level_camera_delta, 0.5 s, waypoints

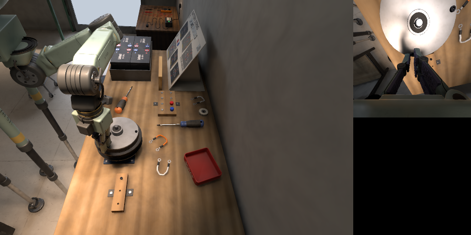R -201 517 356, 0 100 0, 95 0 -30, 8. Camera 636, 5 73 68, 100 -7 0

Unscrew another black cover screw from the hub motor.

R497501506500637500506
